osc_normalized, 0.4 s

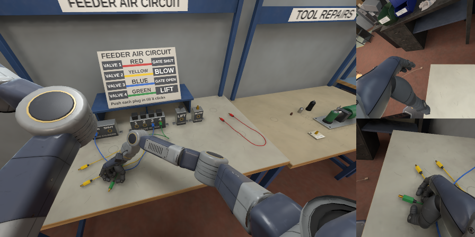R 481 173 -3, -44 14 -89, 39 92 -5, 14, tips 17 26 107, 18 67 107, 6 43 74, -10 41 66, -22 39 60. L 488 450 333, 6 -1 -100, 58 -81 5, 96, tips 15 12 123, 21 -106 124, 4 -106 125, -13 -107 122, -28 -104 102. Base. Camera 118 -20 601, 75 -20 -63, -25 -97 0

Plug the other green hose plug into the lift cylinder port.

[-0.004, -0.001, -0.011, 0.000, 0.000, 0.000, 0.78, 0.007, 0.026, 0.000, 0.001, -0.016, 0.007, 0.000, 0.000, 0.000, 0.000, 0.000, 0.000, 0.000, 0.000, 0.000, 0.000, 0.000, 0.000, 0.000, 0.000, 0.000, -1.00, 0.000, 0.000, 0.000, 0.000, 0.000, 0.000, 0.000, 0.000, 0.000, 0.000, 0.000, 0.000, 0.000, 0.000, 0.000, 0.000, 0.000, 0.000]
